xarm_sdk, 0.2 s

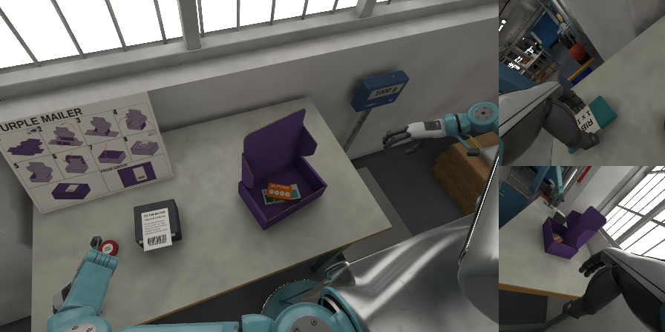R 412 -331 159, 13 23 -97, 46 85 26, 66, tips 15 6 125, 21 87 126, 4 87 125. L 332 674 15, 0 3 -100, 17 -99 -3, 51, tips 15 -11 125, 21 -76 125, 4 -77 125. Base. Camera 99 325 881, 47 -22 -85, -35 -94 5
right.set_servo_cartesian([412.0, -331.4, 159.0, 165.0, 0.1, 151.3])
right.set_gripper_position(586)
right.move_thumb(15.1, 5.8, 124.7)
right.move_index(20.9, 86.7, 125.6)
right.move_middle(4.2, 87.2, 125.3)
left.set_servo_cartesian([331.9, 674.5, 15.4, -178.5, -0.1, 9.7])
left.set_gripper_position(450)
left.move_thumb(14.6, -10.7, 124.6)
left.move_index(21.1, -76.3, 125.3)
left.move_middle(4.0, -76.8, 125.2)
base.move(0.0, 0.0, 0.0)

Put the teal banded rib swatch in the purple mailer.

right.set_servo_cartesian([412.1, -330.8, 159.0, 165.1, 0.1, 151.3])
right.move_thumb(15.1, 5.9, 124.7)
right.move_index(20.9, 86.9, 125.6)
right.move_middle(4.3, 87.9, 125.5)
left.set_servo_cartesian([331.8, 675.6, 30.4, -178.2, 0.0, 9.8])
left.set_gripper_position(309)
left.move_thumb(16.6, -34.7, 120.5)
left.move_index(21.1, -62.3, 122.3)
left.move_middle(4.0, -67.8, 123.1)
base.move(0.0, 0.1, 0.0)
